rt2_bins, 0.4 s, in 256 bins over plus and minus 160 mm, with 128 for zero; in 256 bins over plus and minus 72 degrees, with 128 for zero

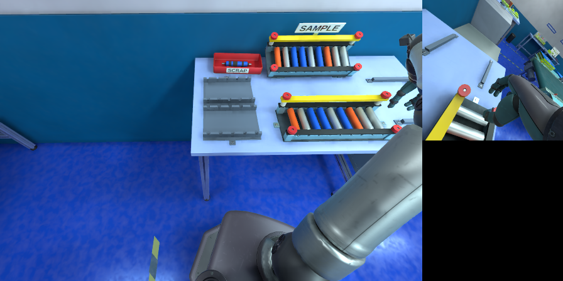R 632 -271 108, 0 0 -100, 29 -96 0, 41, tips 15 19 125, 24 75 125, 6 75 125, -10 41 66, -21 39 59. Base. Camera 7 177 573, 50 18 -85, 34 -94 0

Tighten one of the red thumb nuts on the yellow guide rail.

0 151 136 134 128 128 155 144 128 128 128 128 128 128 128 128 128 128 128 128 128 128 128 128 128 128
